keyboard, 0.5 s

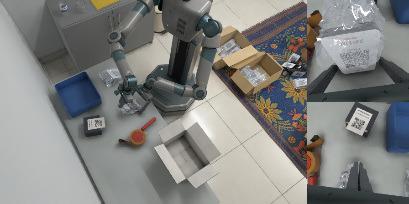R -169 1480 712, -30 94 -16, -47 0 88, 2. L -81 1603 765, -47 78 -41, -66 0 75, 128. Base. Camera 1624, 3 89 45, 100 -4 0

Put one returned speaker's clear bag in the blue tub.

R> z3 L> x48
